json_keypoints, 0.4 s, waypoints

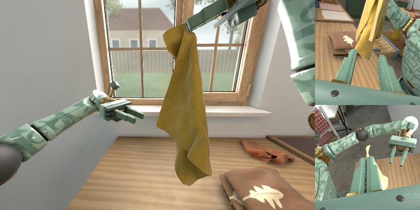R 532 -55 1285, -8 88 -46, 99 10 1, 1. L 614 92 1048, -43 -89 -18, -90 44 0, 35. Base. Head 3 14. Camera 281 5 1178, 97 5 -25, 5 -100 0
{"right": {"points": [542.3, -160.8, 1341.0, 521.7, -56.0, 1285.4, 542.8, -53.9, 1285.6]}, "left": {"points": [665.5, 198.4, 1069.4, 589.4, 104.0, 1048.0, 638.6, 80.2, 1048.2]}, "base": [0.0, 0.0, 0.000], "head": [0.049, 0.251]}

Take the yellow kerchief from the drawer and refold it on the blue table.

{"right": {"points": [542.5, -160.8, 1340.9, 522.3, -55.9, 1285.4, 542.2, -53.9, 1285.5]}, "left": {"points": [611.4, 156.5, 1069.6, 552.5, 50.6, 1047.9, 605.1, 35.5, 1048.0]}, "base": [-0.1, 0.0, 0.000]}
